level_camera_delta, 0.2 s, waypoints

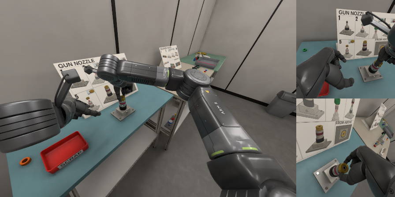R -117 322 439, -1 100 0, 21 0 98, 17, tips 15 24 125, 15 67 126, 7 43 74, -10 40 66, -21 39 60. L -199 281 286, 37 74 56, 84 0 -55, 35, tips 15 -12 124, 15 -81 125, 6 -44 74, -10 -41 66, -22 -39 59. Base. Camera 439, 5 59 81, 100 -8 0

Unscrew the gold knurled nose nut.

R501501500500495499485t501506499i500495498m500500499r500500500l500500500 L500501500500499500500t500500500i500500500m500500500r500501501l500500500 B499500500
